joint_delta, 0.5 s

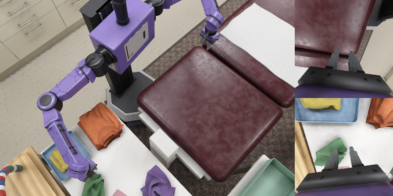R joints 98 105 83 87 -56 -110 16, 336 -663 871, 0 0 -100, -3 100 0, 36. L joints 86 72 105 122 52 125 -93, 418 279 941, 0 0 -100, -99 17 0, 32. Torso joints 672. Base. Camera 654 -547 2024, -26 30 -92, 80 60 -4

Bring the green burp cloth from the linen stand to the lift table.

R492496433491455605420500 L500499500500500500500500 B500500500
